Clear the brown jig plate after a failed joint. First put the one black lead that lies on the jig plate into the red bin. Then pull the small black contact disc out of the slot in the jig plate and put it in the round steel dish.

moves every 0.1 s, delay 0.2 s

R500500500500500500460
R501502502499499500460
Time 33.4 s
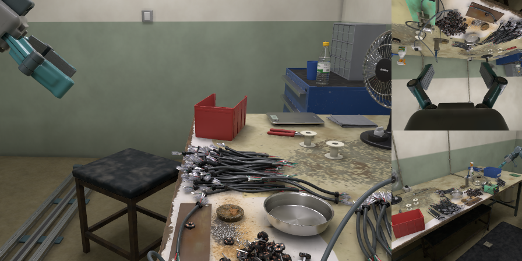C517 R461517368568571519473501596096e401487365

R504506506499497501460
R509514514497493501500
R515522524495489502460
R520531533493485503460
R524537540492483504460
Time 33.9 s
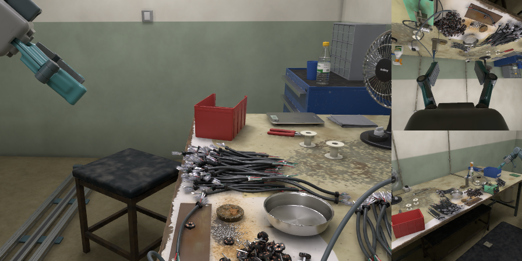C517 R464521372566572521467503594063e404489368

R526541543491482504474
R527544544491482504500
R527546544491482504500
R527547543491482504500
R526548543491481504500
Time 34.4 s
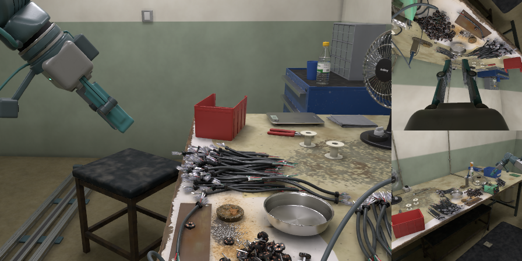C517 R474538389555579527444512582022e420500380

R526549542491480504500
R524550540491480504500
R523551537491480504500
R520550534490479504500
R518550530490479504500
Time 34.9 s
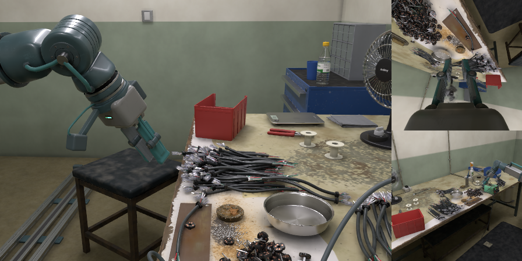C517 R486561408541586530421518558022e436515393

R516550527490479504500
R514549524490480504500
R512546520491480504500
R509542515491482504500
R506534511493485503500
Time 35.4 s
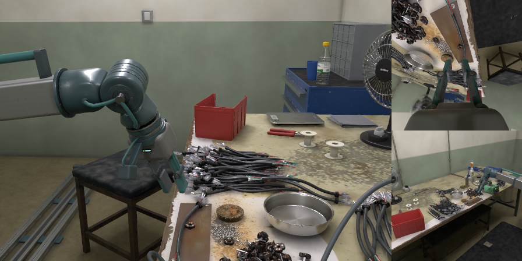C517 R492581419527592527406519529022e450530404

R504525507495490502500
R502514503497494501500
R501506501
hold
hold
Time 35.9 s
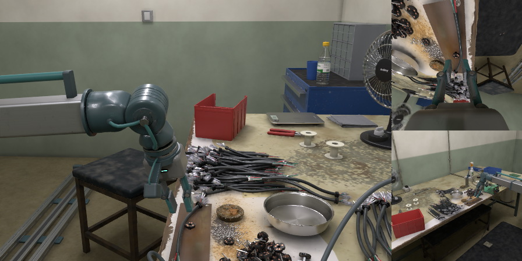C517 R493589421522594524403518516022e456537408

R500501501
R500505502
R499510503
R499517505500499501500
R498521506
R499522506
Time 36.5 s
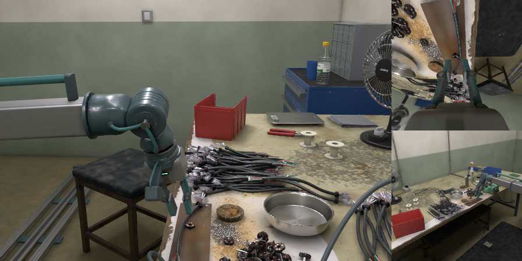C517 R493593422521595524403518516022e456540409

R499520504
R499517502
R500514500
R500508500
hold
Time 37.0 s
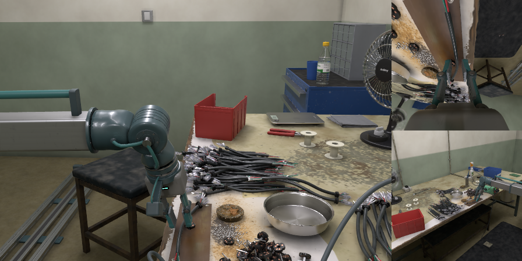C517 R493600423521595525403517515022e456547410

hold
R500500500501500500478
hold
hold
hold
hold
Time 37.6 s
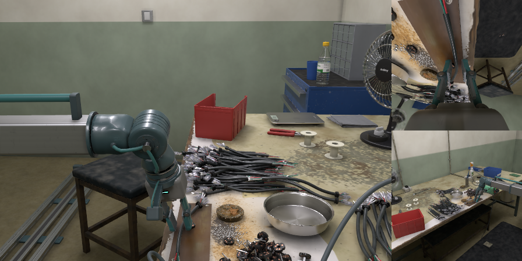C517 R493601423521594525403517516013e456548410

hold
hold
hold
R500495500
R500488500
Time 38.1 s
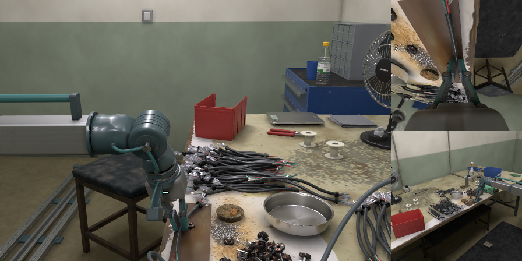C517 R493601423521594525403517516006e456548410

R500475501499499499500
R501463503498499499500
R502450505496497498500
R503442508494496497500
R504438515493495495500
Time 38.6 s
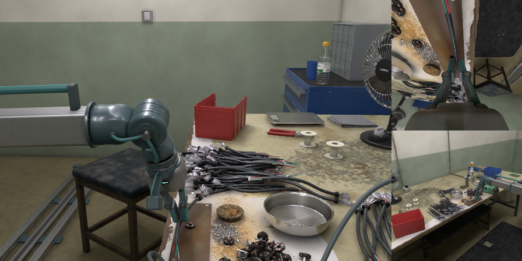C517 R493590424522595524403519514006e456538411

R506439522492495495500
R509445534492495495500
R512452542492495495500
R514460550492495495500
R516466555492495495500
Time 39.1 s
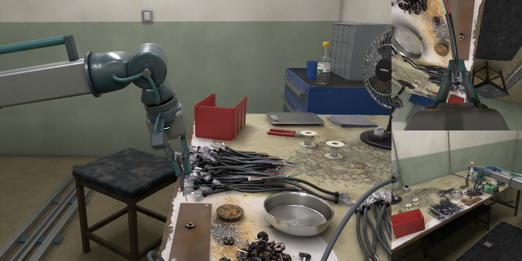C517 R495568432526595516403526505006e456516425

R516473559492495495500
R517478561491494495500
R517483563488493498500
R517488564485492501500
R517492564483493503500
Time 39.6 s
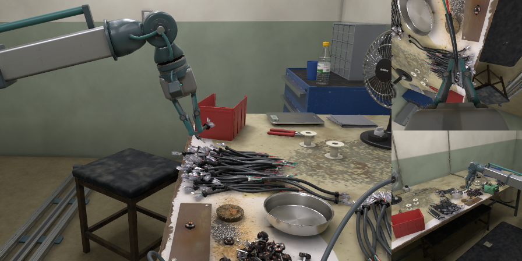C517 R502555456532595506406532494006e461506451

R517494564482493503500
R516496562483493503500
R516498559485494503500
R514499551488495503500
R511500542490496502500
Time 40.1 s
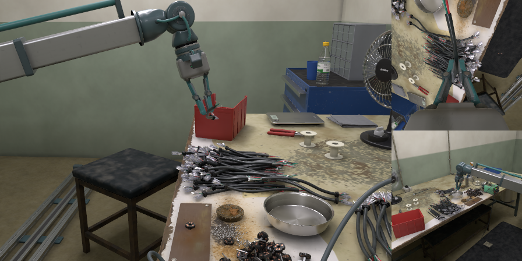C517 R509552482529595486406525477006e470503486

R508500530493497502500
R505500520495498501500
R503500511
hold
hold
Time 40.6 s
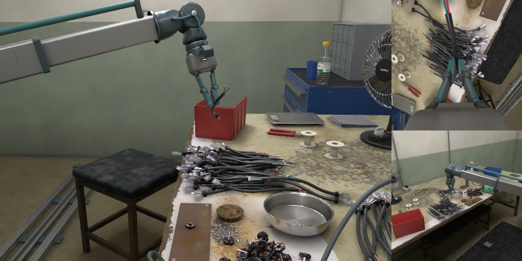C517 R513552497527593476407519470006e475504502

hold
hold
B500502500
B500508500
B500518500
B500528500
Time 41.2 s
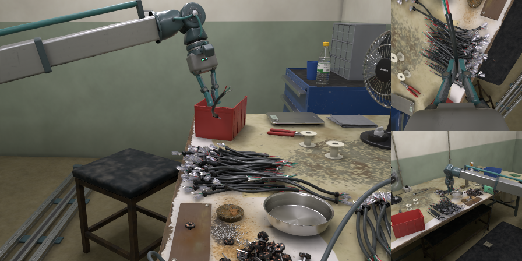C517 R513552498527593476407519469006e475504504

B500536499
B500543499
B500550499
B500557500
B500562499
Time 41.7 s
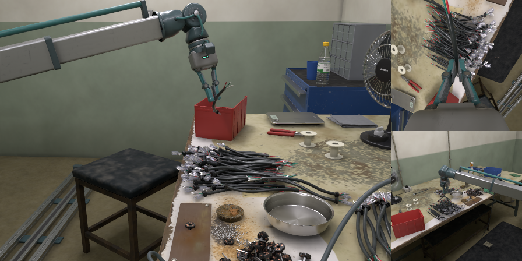C517 R514552516527593476407519470006e477504524

B500565499
B500567499
B499569499
B499569499
B500567499
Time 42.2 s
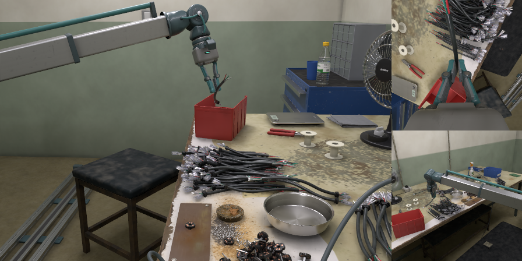C517 R517552551527593475407519470006e479504559

B500564499
B500560499
B499555500
B499549500
B500543500
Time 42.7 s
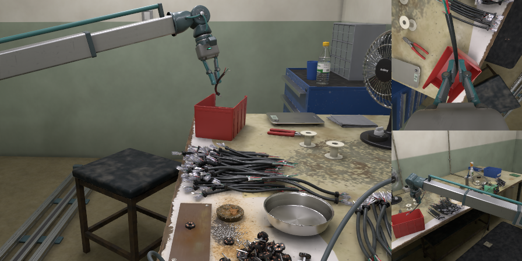C517 R519552588527593475406519470006e481504592

B500535499
B500526499
B500516500
B500507500
hold
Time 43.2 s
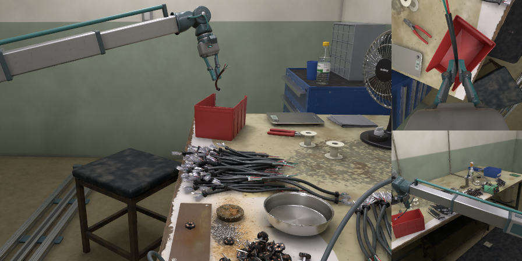C517 R520552604527593475406519470006e483504609

hold
hold
hold
R498505499
R497511498500501501500
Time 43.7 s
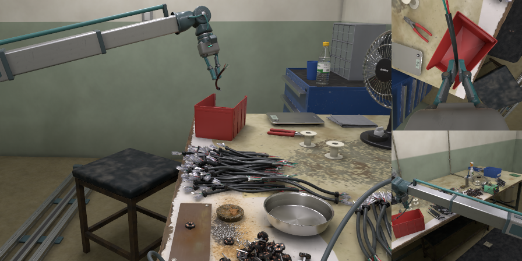C517 R520552605527593475406519470006e483504609

R497524498500503505500
R498536499499506509500
R499547500499508513500
R500551501498509514500
R500548501499507511500
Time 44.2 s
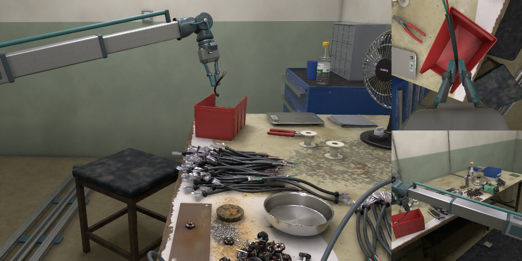C517 R519562604518595473404511475006e487513610

R501543500500504507500
R500535499504501503500
R500530499507500501500
R500526499510500501500
R500524498511500501500
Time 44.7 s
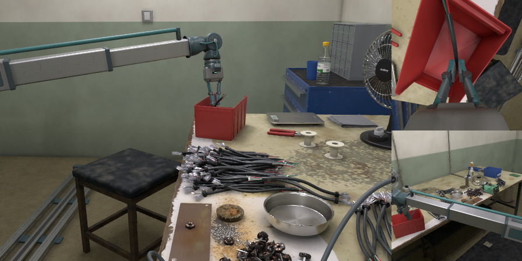C517 R520580605506597475402501481006e493527610

R500520498510500501500
R500515499509500501511
R500509500
hold
hold
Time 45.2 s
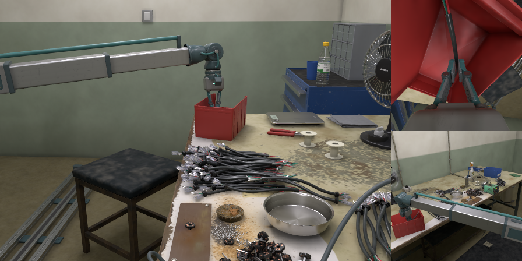C517 R520588604505599488402502482014e494533602

hold
hold
R500494500
R500487500500500499500
R500472500501500498500
R500458499501500496500
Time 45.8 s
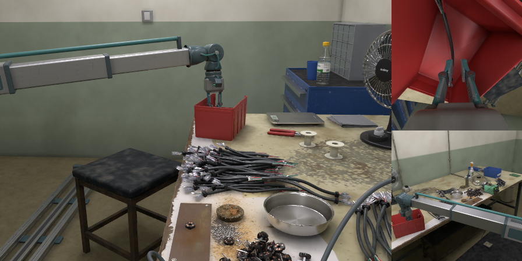C517 R520587604505599489402503482018e494532602

R500445495502498493500
R499441487503496491514
R497450470503494491500
R494465453502493492500
R493481440501492493500
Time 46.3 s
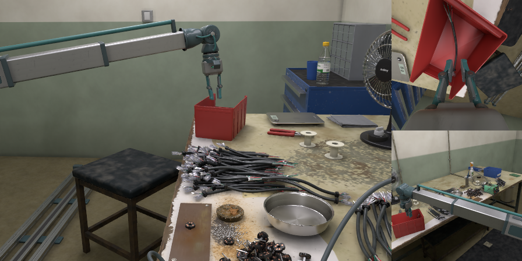C517 R520566600515599492403513478020e488514597

R493491433501491494500
R492496431501491494500
R492498430501491494500
R492499431501491494500
R491499431501491494500
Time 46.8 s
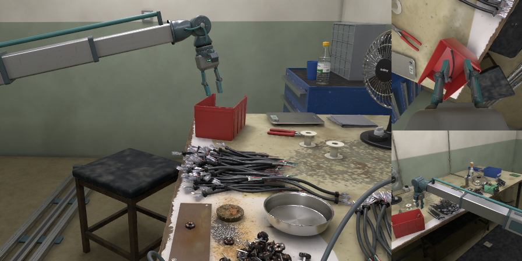C517 R517561573524597497408522467032e479511570

R492501431501491494500
R491502431500490494500
R491504430498490495500
R491505430496489497500
R492507430495489499500
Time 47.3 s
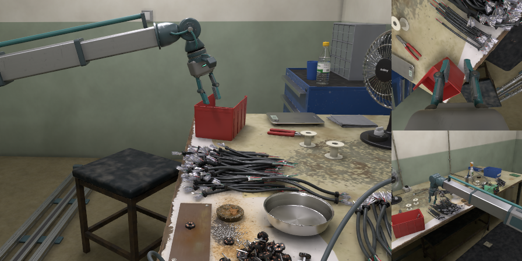C517 R513562541533594501417530453032e470512541

R492508430494488500500
R491509431493488501500
R491510431493488501500
R491511431493489501500
R491512431493489501500
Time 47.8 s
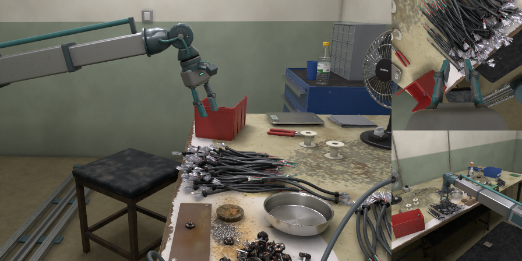C517 R509565512533594499426525437032e466516516

R491512431493490501500
R491512431493490501500
R491512431493489500500
R491513431493489500500
R491513431493489501500
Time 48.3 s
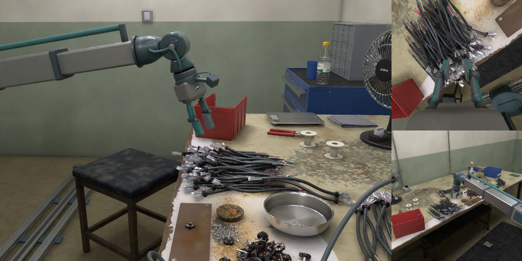C517 R506570486533594495436518426032e463520493

R492513431493489501500
R492513431493490501500
R491513432494491501500
R491514432494493501500
R491516432495494501500
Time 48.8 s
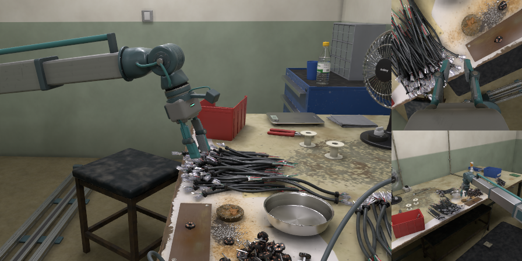C517 R502576454533594491449510414032e460525469

R492521435495494501500
R493526442495494502500
R495531456495494501500
R496533470496494501500
R497528484497496501500
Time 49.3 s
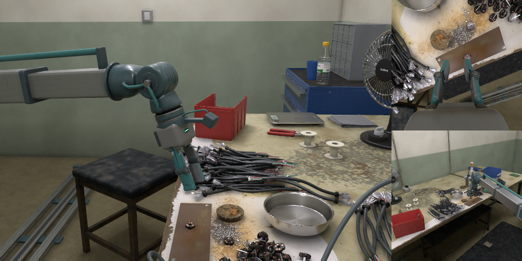C517 R500585431532594488456503410032e458533448

R499520492498497501500
R499512498
R500505500
hold
hold
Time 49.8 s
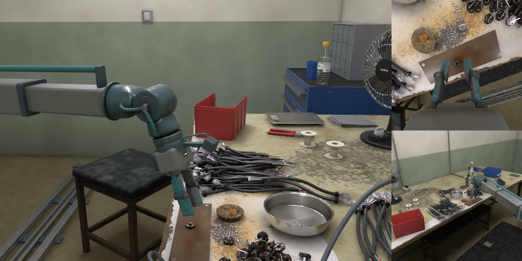C517 R499593427531594487460500408032e458541445

R500504500
R500508500
R500514500
R500517500
R500517500
R500515500
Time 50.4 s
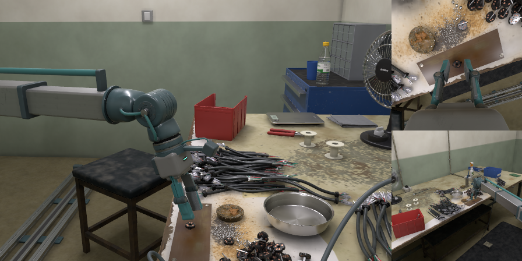C517 R499597427532594487460500408032e458544445

R500511500
R500508500
R500505500
hold
hold
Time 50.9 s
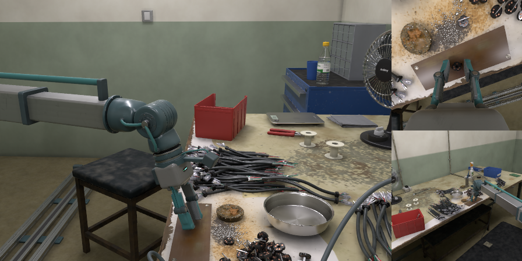C517 R499601427531594487460500408032e458548445

R500501500499500500468
hold
hold
hold
hold
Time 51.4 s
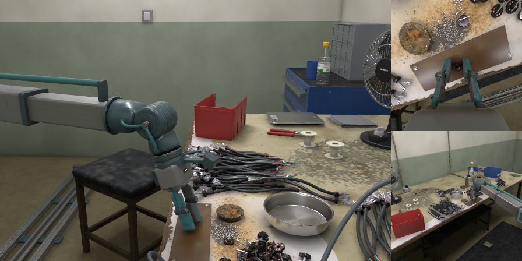C517 R499602427531594486460500408021e458548445

hold
hold
hold
R500496500
R500493500
R500488500
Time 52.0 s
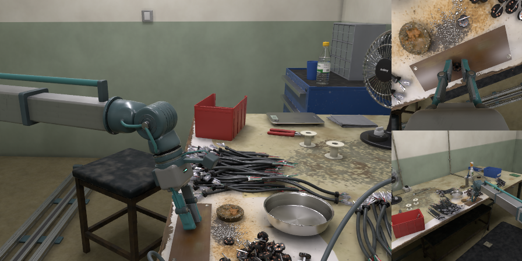C517 R499601427531594486460500408020e458548445

R500485500
R500481500
R500479500
R500482500
R500487500
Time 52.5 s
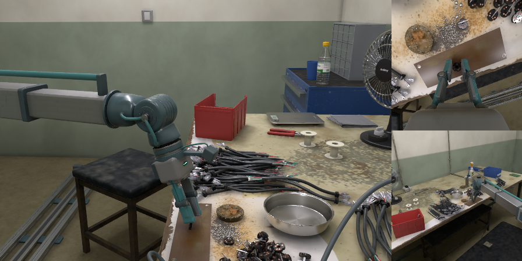C517 R499595427532594486460500408020e458542445

hold
hold
R500499500
hold
hold
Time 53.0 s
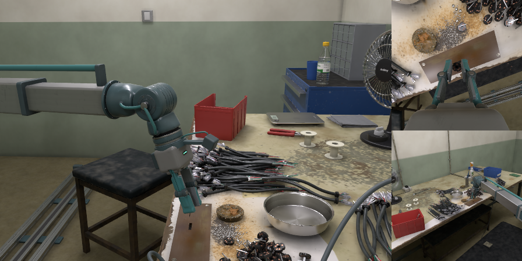C517 R499592427531594486460500408020e458540445

R503494501500500499500
R509488501
R520478502499499497500
R533472503498498496500
R548471504498497495500
R560474505498497495500
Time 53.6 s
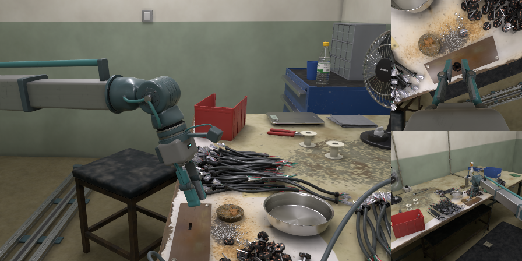C517 R506584428535593485461500408020e462535446

R568482506498497495500
R571490507498498495500
R572496507498498495500
R571500507498498494500
R565509507498497494500
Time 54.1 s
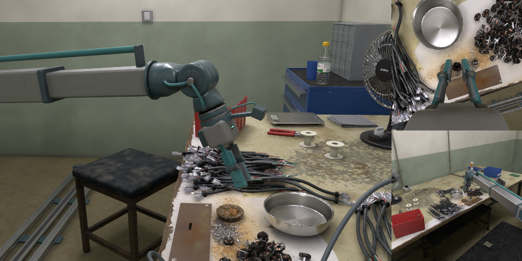C517 R531578430541590484464500407020e485529448

R555518505498497495500
R538529503499498495500
R523536502499498496500
R511535502
R505529501499499498500
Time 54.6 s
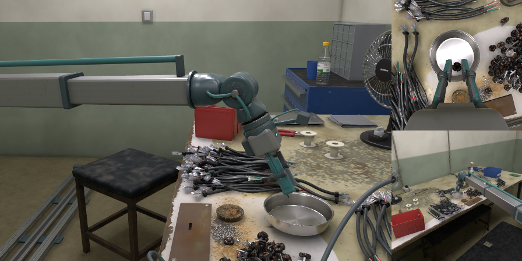C517 R553588432548586484468500405020e502538449

R502521501
R500516500
hold
hold
R500501500
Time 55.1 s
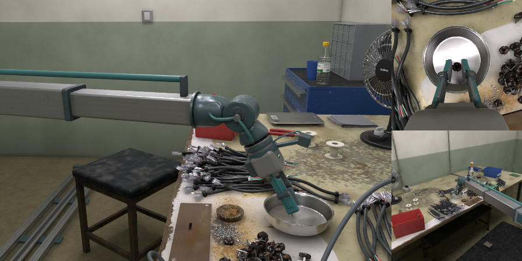C517 R554596433549585483468500405020e502547450

hold
hold
R500500500500500500514
hold
hold
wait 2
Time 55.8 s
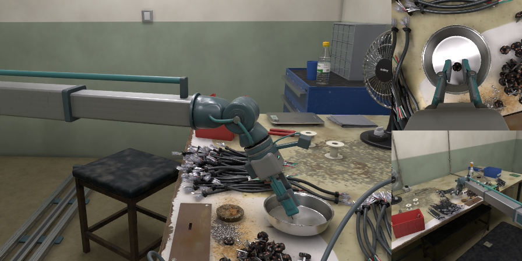C517 R554596433549586483468500405034e502548450

hold
R499497500
R499492500
R496483501
R493471502
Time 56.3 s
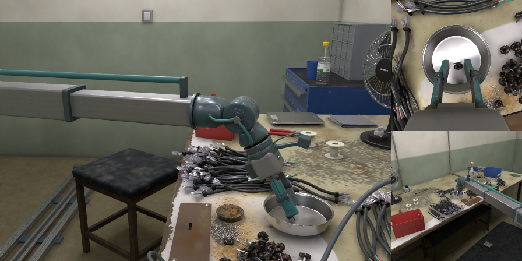C517 R554595433549586483468500405034e502547450

R487459505501500501540
R479450507502500504540
R473448509503500507540
R468449510503500509540
R469456511503500509540
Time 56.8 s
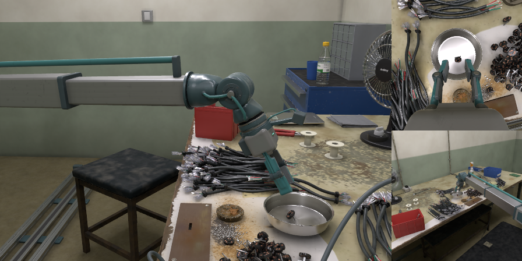C517 R547579435546587485468500405045e498531451

R472463510503500508539
R479472508502500506500
R485481505501500504500
R491488503501500503500
hold
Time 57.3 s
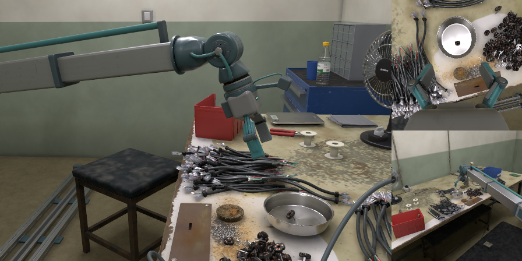C517 R537564438537592488468500405096e492515453

hold
hold
hold
hold
hold
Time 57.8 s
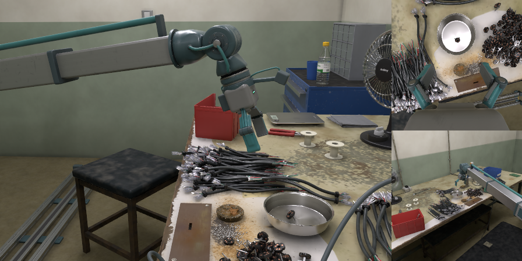C517 R536562439535593488468500405096e492513453

hold
hold
hold
hold
hold
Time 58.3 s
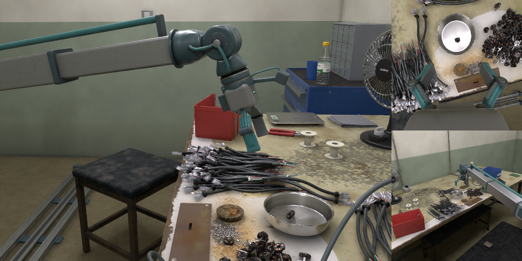C517 R536562439535593488468500405096e492513453

done
